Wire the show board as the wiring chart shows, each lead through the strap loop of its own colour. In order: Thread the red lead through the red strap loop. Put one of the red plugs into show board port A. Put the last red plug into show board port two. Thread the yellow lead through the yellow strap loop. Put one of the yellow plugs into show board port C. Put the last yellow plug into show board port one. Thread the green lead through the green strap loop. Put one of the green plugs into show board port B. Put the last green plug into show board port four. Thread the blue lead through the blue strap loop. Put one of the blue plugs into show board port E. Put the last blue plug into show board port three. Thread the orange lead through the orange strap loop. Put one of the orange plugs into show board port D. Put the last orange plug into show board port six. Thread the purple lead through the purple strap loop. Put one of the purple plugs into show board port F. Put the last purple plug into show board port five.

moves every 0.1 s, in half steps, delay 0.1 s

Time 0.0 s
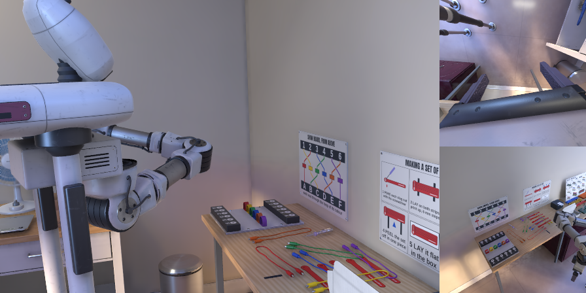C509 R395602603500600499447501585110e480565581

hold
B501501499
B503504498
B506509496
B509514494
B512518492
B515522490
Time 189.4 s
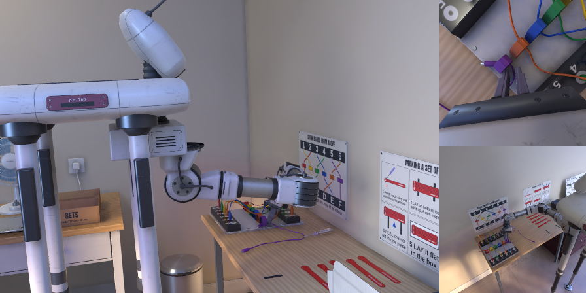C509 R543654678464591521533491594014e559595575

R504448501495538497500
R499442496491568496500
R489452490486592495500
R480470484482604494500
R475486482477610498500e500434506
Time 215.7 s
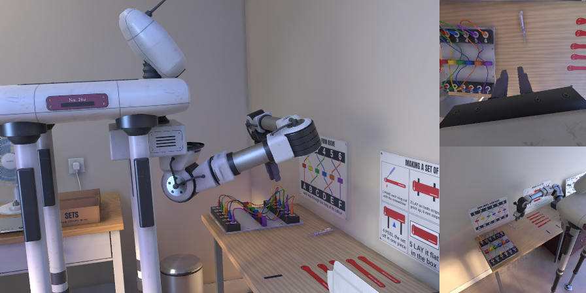C509 R547603644526596514548500412022e554550549

hold
hold
hold
hold
hold
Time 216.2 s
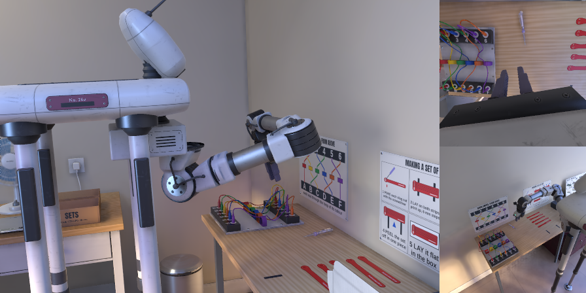C509 R547603644526596514548499412022e554550549

done
